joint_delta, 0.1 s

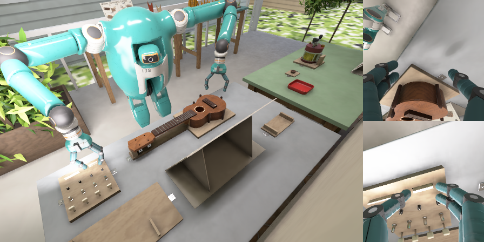R joints 56 91 -69 101 86 -52 -55, 441 -455 29, 21 3 -98, 14 99 6, 44, tips 0 -31 146, 12 30 146, -12 30 146. L joints 58 98 -72 134 -102 47 94, 332 306 59, 18 -21 -96, 76 64 0, 89, tips 0 54 145, 12 -53 147, -12 -53 147. Torso joints 477. Base. Camera 1004 -347 646, -63 37 -68, 54 84 -3

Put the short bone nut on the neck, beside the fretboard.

R499499500496503502496491t500504500i500496500m500496500 L500500500500500500500499t500500500i500500500m500500500
